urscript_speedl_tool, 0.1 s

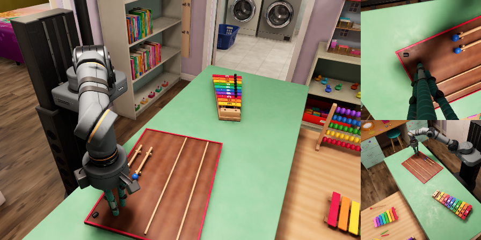R -167 614 447, 0 100 7, -8 -7 99, 21. Base. Camera 665, 1 58 81, 100 -2 0

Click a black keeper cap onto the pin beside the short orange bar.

speedl(in_tool([0.007, -0.008, 0.001, 0.05, 0.01, 0.00]), a=5)
rq_move(214)
set_base([0.000, 0.000, 0.00])
